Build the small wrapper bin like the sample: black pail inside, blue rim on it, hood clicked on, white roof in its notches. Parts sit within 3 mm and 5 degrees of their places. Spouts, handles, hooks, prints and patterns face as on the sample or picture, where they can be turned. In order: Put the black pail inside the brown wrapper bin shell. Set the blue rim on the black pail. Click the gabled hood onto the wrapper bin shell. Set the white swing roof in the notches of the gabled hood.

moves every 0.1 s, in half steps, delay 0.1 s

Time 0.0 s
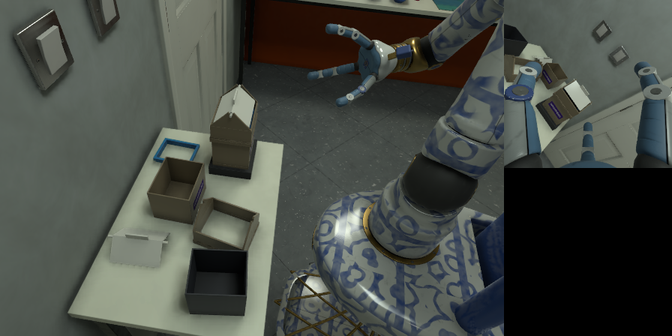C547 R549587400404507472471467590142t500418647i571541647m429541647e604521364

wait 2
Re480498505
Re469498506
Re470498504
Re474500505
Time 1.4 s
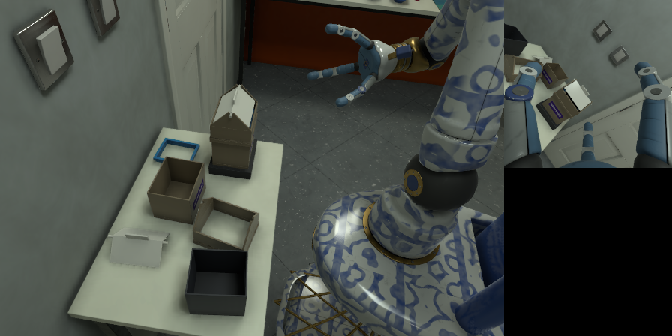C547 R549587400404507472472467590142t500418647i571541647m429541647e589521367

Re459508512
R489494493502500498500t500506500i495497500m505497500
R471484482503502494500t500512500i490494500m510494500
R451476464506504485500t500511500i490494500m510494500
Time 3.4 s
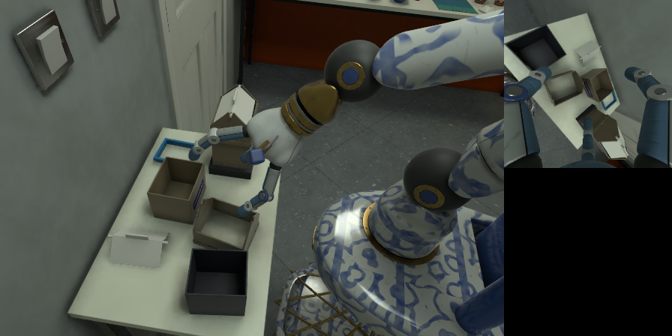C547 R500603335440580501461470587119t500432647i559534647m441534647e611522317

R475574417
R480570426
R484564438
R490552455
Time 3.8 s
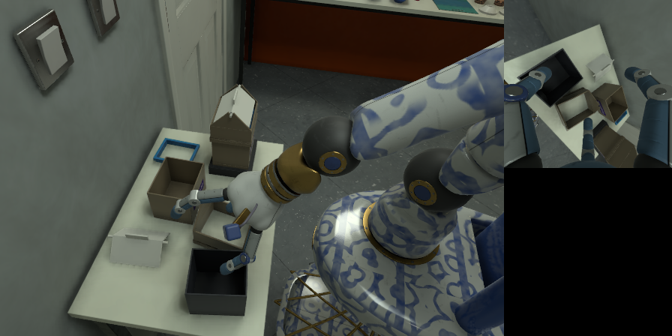C547 R494618318440580501461470587119t500432647i559534647m441534647e599521315

R494536473
R498520486
hold
hold
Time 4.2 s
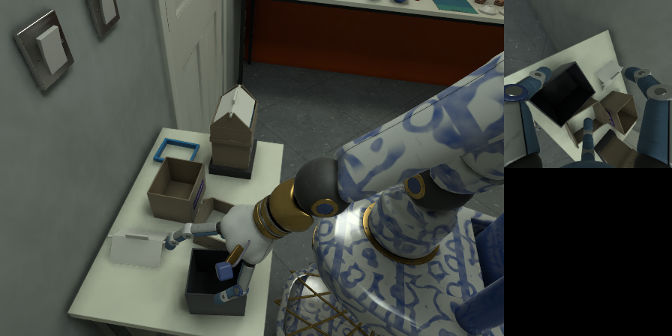C547 R493626311440580501461470587119t500432647i559534647m441534647e591521313

hold
hold
R496514503
R492528503
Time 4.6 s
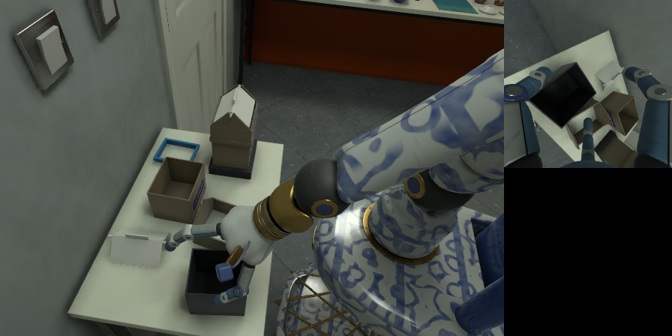C547 R493626311440580500461470587119t500432647i559534647m441534647e591521313

R492530503
R498524500
R500520500
R500516500
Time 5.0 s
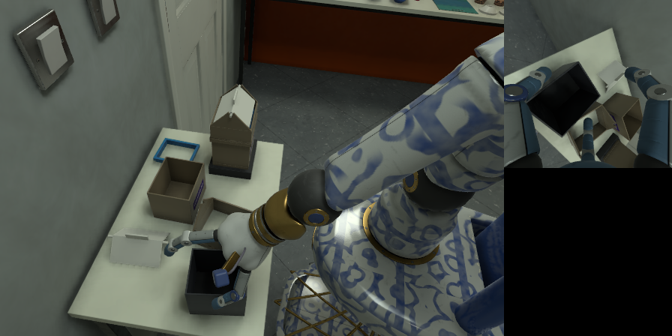C547 R492632312440580501461470587119t500432647i559534647m441534647e584521315

R500510500
hold
hold
hold
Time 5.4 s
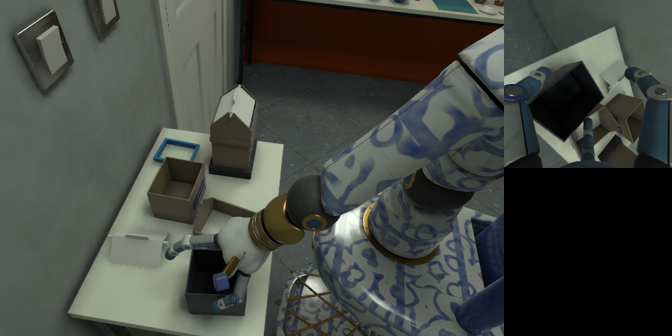C547 R492635312440580500461470587119t500432647i559534647m441534647e581521316

Rt500516502m514492502
Rt500520502
Rt500520501m514492501
Rt500520500m513491500
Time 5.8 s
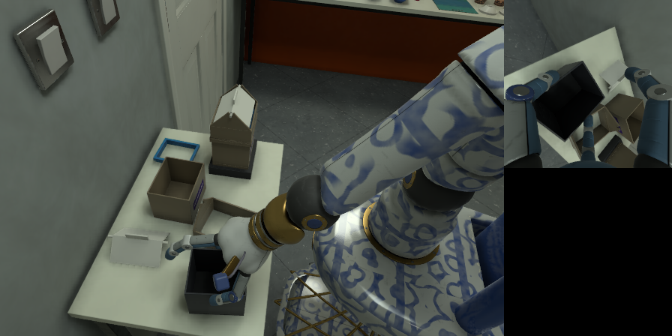C547 R492635312440580500461470587105t500445649i559534647m450531648e581521316

Rt500520499
Rt500520499
Rt500521498
Rt500521497
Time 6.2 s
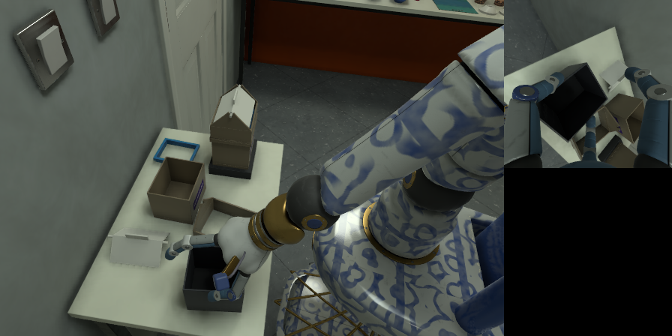C547 R492635312440580500461470587103t500451650i559534647m450536648e581521316

Rt500522497
hold
hold
hold
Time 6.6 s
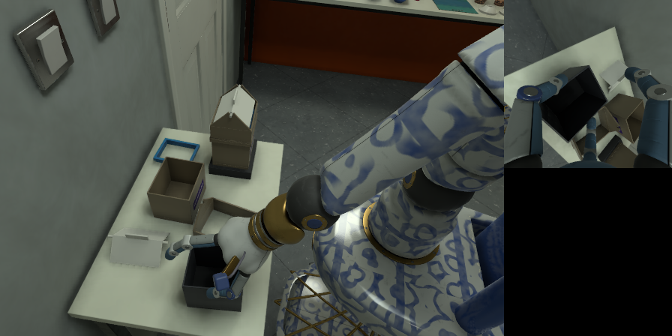C547 R492635312440580500461470587102t500457650i559534647m447539647e581521316

R498482498500496498500
R492464497500490500500
R481446494500480502500
R471436494498472502500t500500497
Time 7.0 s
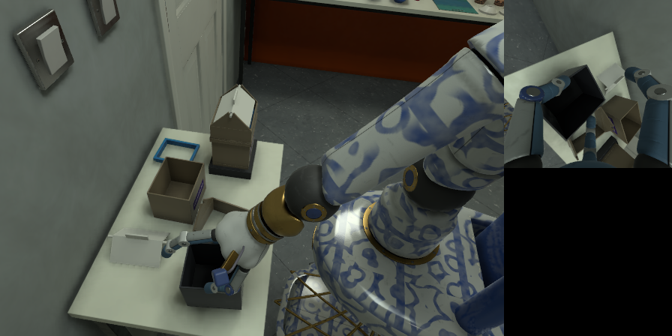C547 R491629311440580497456470585098t500460650i559534647m449537647e583520317

R468436500498468502500t500497497
R469442512498468502500t500496496e496490577
R471448522498468502500t500505497e499496551
R474452530498468502500t500516497
